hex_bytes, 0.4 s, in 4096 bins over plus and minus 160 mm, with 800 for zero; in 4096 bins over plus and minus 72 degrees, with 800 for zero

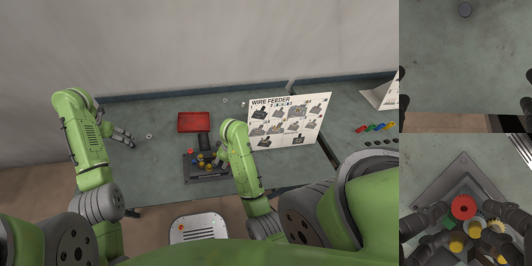R 114 688 277, 0 100 0, -56 0 -83, 37, tips 18 -26 146, 18 26 146, -18 25 147, -18 -26 146. L -368 595 319, 0 100 0, 99 0 14, 126, tips 18 74 147, 18 -74 147, -18 -74 147, -18 74 147. Base. Head -8 58. Camera 817, 0 85 53, 100 0 0

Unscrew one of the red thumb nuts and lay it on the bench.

8237917FE7FD803B78B5E800800800800800800800800800800800800800800800800800800000800800800800800800800800800800800800800800800800800
